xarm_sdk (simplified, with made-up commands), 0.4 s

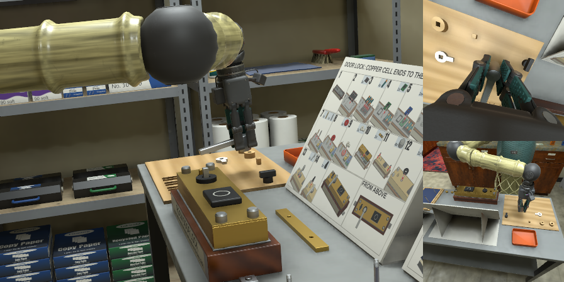R 744 121 89, 10 1 -99, 8 -100 0, 23. Camera 509 -1206 381, 12 97 -21, 99 -14 -8
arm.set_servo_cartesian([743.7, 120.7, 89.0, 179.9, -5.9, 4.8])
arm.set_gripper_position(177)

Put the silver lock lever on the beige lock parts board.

arm.set_servo_cartesian([757.9, 157.0, 43.4, 180.0, -7.0, 4.8])
arm.set_gripper_position(4)
